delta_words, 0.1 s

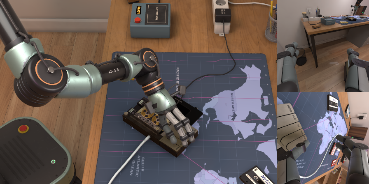R 73 1036 746, 43 67 -61, 39 -74 -55, 71, tips 0 -46 145, 12 43 147, -12 42 146. L -471 1058 1667, 84 28 -46, -49 4 -87, 126, tips 0 75 145, 12 -74 147, -12 -74 147. Camera 1137, -3 75 67, 100 4 0

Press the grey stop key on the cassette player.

R right 1 tipaway 0 close 1t500501500i500500500m500500500 L right 0
